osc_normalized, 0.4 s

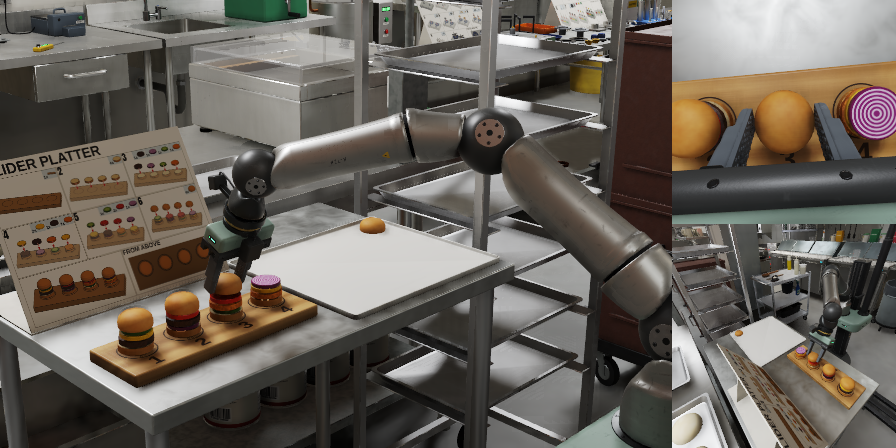R 712 280 87, 41 0 -91, 1 -100 0, 52. Camera -555 1243 725, 68 -66 -32, -69 -72 0

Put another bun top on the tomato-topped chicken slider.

[-0.001, 0.012, -0.044, 0.000, 0.000, 0.000, 0.06]
